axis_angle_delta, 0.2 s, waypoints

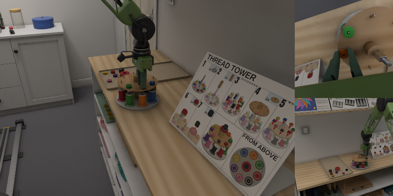R 868 -145 920, 0 0 -100, 4 100 0, 24. Base. Camera 535 -995 1369, 34 81 -48, 92 -39 0

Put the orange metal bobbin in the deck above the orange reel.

position: 0.0 0.0 -0.5; rotation: -0.03 -0.18 0.98 0.3; gripper: 0.0
base: 0.0 -0.1 0.0
